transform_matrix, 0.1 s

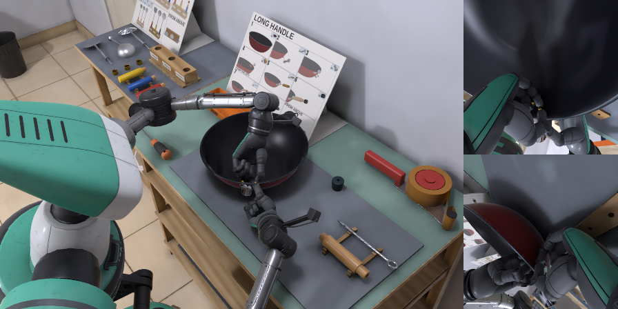R 485 219 84, -31 91 28, 14 33 -93, 0, tips 19 36 106, 21 54 108, 6 45 63, -10 43 56, -22 42 51. L 486 218 86, -11 -92 -38, 45 -39 81, 0, tips 18 -35 107, 19 -55 108, 6 -44 74, -10 -40 66, -21 -39 60. Base. Camera 425 -585 952, 1 73 -68, 99 -9 -8
right matrix: 0.941 0.141 -0.306 0.485 0.247 0.331 0.911 0.219 0.230 -0.933 0.277 0.084; gripper: 0.000; thumb: 0.019 0.036 0.106; index: 0.021 0.054 0.108; middle: 0.006 0.045 0.063; ring: -0.010 0.043 0.056; little: -0.022 0.042 0.051
left matrix: 0.887 0.447 -0.113 0.486 0.078 -0.387 -0.919 0.218 -0.454 0.807 -0.378 0.086; gripper: 0.000; thumb: 0.018 -0.035 0.107; index: 0.019 -0.055 0.108; middle: 0.006 -0.044 0.074; ring: -0.010 -0.040 0.066; little: -0.021 -0.039 0.060
base: 0.000 0.000 0.000

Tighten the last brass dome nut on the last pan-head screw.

right matrix: 0.941 0.141 -0.307 0.485 0.248 0.331 0.911 0.219 0.230 -0.933 0.276 0.084; thumb: 0.021 0.044 0.102; index: 0.021 0.047 0.104; little: -0.021 0.042 0.051
left matrix: 0.990 0.091 -0.111 0.486 -0.068 -0.389 -0.919 0.219 -0.126 0.917 -0.378 0.085; thumb: 0.018 -0.038 0.105; index: 0.019 -0.052 0.106; middle: 0.006 -0.044 0.072; ring: -0.010 -0.040 0.064; little: -0.021 -0.039 0.058
